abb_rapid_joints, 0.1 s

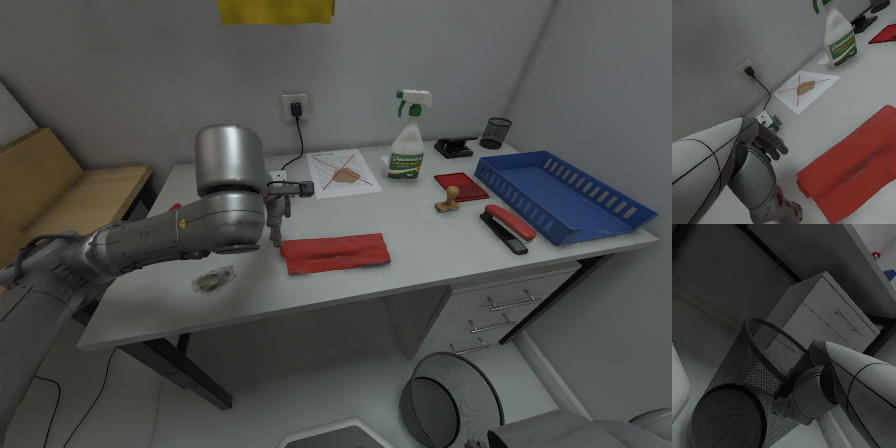R joints -28 45 -64 72 -92 -67 158, 120 -370 277, 42 -12 -90, 87 -25 43, 0, tips 17 40 135, 21 55 136, 7 56 134, -11 62 131. L joints 65 32 -51 136 47 -116 85, 521 20 832, 0 0 -100, -99 14 0, 69, tips 12 -8 134, 25 -94 135, 6 -94 135, -11 -94 132. Torso joints 480. Base. Head -11 43. Camera 133 -18 1184, 72 -14 -68, -20 -98 0
T_ROB_R: MoveAbsJ [-28.0,44.7,-63.9,71.5,-92.3,-67.2,157.8], vmax, fine, tool0;
T_ROB_R: g_MoveTo 0.0;
T_ROB_R: Set_thumb [16.7,39.8,135.2];
T_ROB_R: Set_index [21.2,55.1,135.8];
T_ROB_R: Set_middle [6.5,55.5,134.0];
T_ROB_R: Set_ring [-11.5,61.5,130.8];
T_ROB_L: MoveAbsJ [65.2,32.5,-51.0,136.4,46.7,-115.5,85.3], vmax, fine, tool0;
T_ROB_L: g_MoveTo 69.2;
T_ROB_L: Set_thumb [11.7,-8.5,134.1];
T_ROB_L: Set_index [24.9,-93.9,135.5];
T_ROB_L: Set_middle [6.4,-93.9,135.2];
T_ROB_L: Set_ring [-11.2,-94.4,131.7];
Set_torso [480.1];
Set_base [0.0,0.0,0.0];
Set_head [-11.5,42.9];

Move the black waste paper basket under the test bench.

T_ROB_R: MoveAbsJ [-26.9,44.7,-65.3,71.2,-95.1,-67.3,157.3], vmax, fine, tool0;
T_ROB_R: Set_thumb [18.7,73.8,120.2];
T_ROB_R: Set_index [21.7,40.7,130.6];
T_ROB_R: Set_middle [6.3,53.2,132.8];
T_ROB_R: Set_ring [-11.4,57.2,128.6];
T_ROB_L: g_MoveTo 69.1;
T_ROB_L: Set_thumb [11.5,-8.7,134.0];
T_ROB_L: Set_index [24.8,-94.0,135.4];
T_ROB_L: Set_middle [6.4,-93.7,135.2];
T_ROB_L: Set_ring [-11.1,-94.2,131.7];
